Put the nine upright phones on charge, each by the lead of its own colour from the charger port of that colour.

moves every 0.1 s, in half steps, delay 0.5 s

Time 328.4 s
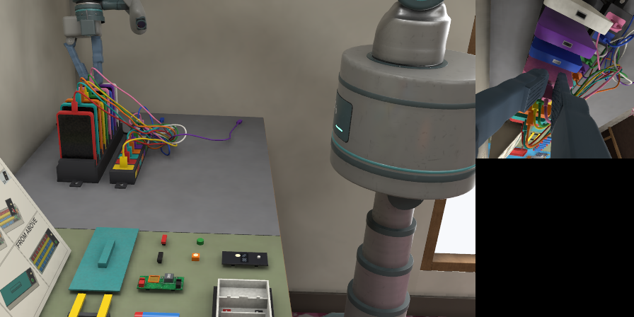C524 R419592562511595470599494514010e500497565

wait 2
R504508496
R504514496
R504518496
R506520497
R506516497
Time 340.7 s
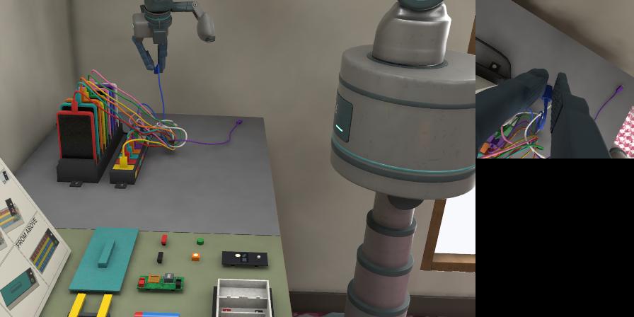C524 R451590600496594534597496523010e517461564

R425502428456508491500
R430510448469504496500
R439514470483502499500
R451516486493502501500
R470510495
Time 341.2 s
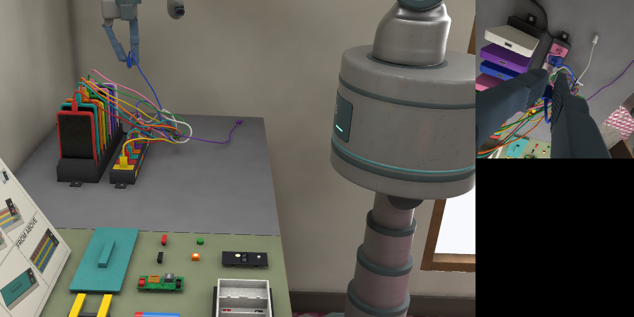C524 R436583579508599487598494517010e513469567

hold
hold
hold
R503498497
hold
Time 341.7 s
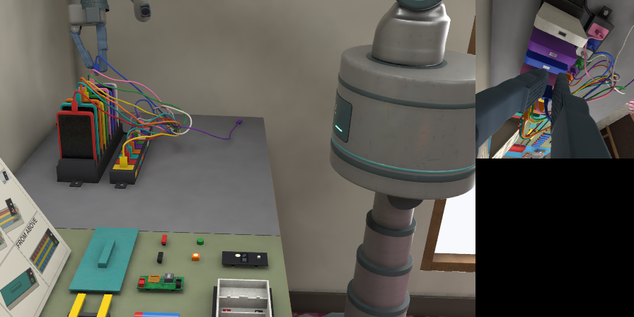C524 R419587570511594469599493515010e501497569

hold
R504498496
hold
R504498496
hold
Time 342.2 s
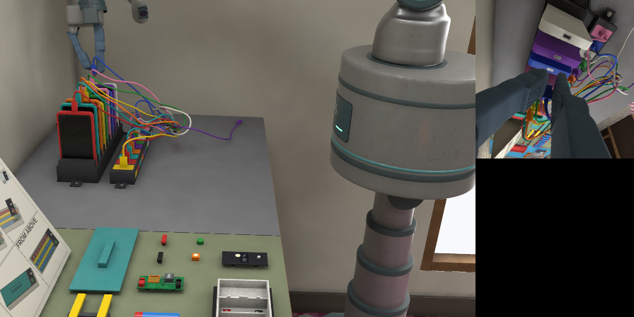C524 R419587570510594469599494515010e501497569

hold
hold
hold
R506514492492500497500
R507532488483502494500
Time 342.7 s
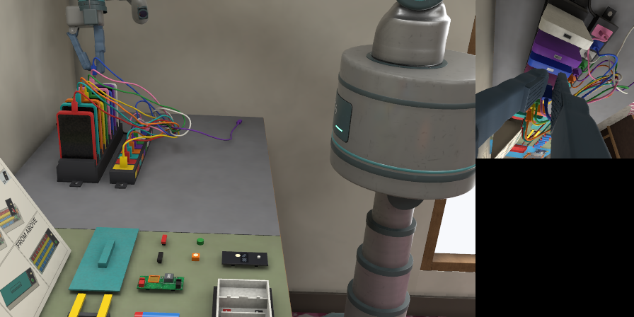C524 R419587570510594469599494515010e501497569

R507540490486502494500
R504530496
R504512496
hold
R504496504503500500500
R504498510
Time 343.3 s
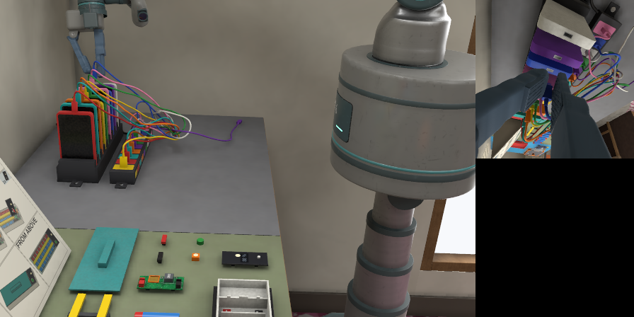C524 R420590568513592464599492515010e500503570

R504498507503500500500
R504498502504500502500
R504500499513500502500
R504504499518500499500
R504504499516498499500
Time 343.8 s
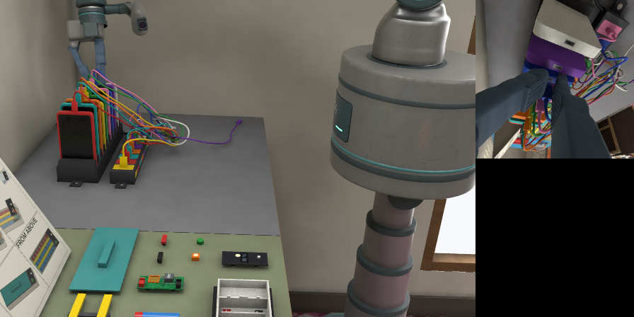C524 R420594569514592462599491514010e500508572

R503502497
R504504496
R503506492
hold
R504506493
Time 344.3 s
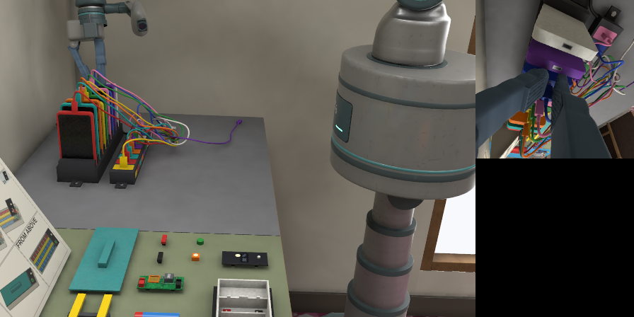C524 R420595569513594469599491514010e500505569

hold
hold
R506510495
R506516495
R506520495
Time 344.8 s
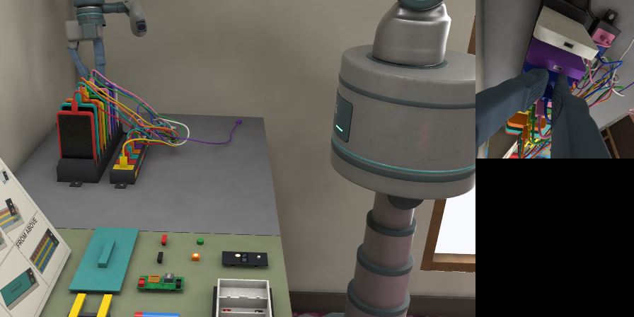C524 R419595569513595471599491514010e499504568

R506524495
R506520495
R507514496
R507508496
R507502496
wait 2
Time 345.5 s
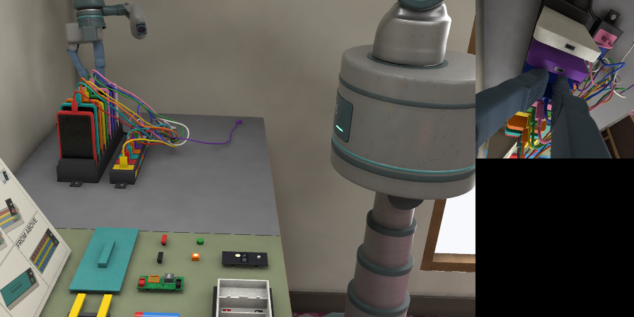C524 R419596569513595471599491514010e499505568

R506502495500500500510
R506502495500500500507
hold
hold
R506496497
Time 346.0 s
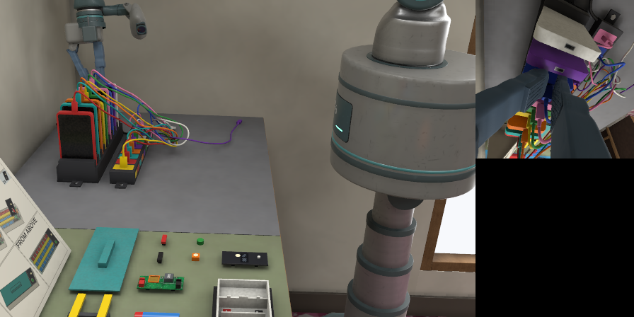C524 R419596569513595471599491514010e499505568

R504486499
R504468499
R504444499
R510428502501502499500
R533436515507502499500
